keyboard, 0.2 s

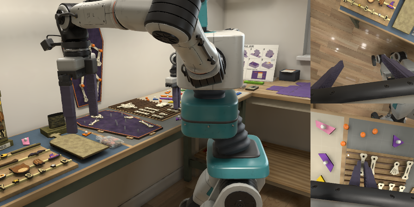R 101 450 1552, 0 100 0, -66 0 -75, 10. L -196 241 743, 0 100 0, 18 0 98, 128. Base. Camera 478, -1 27 96, 100 4 0

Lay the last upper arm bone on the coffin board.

R> a9 r18 s1 e3 x4
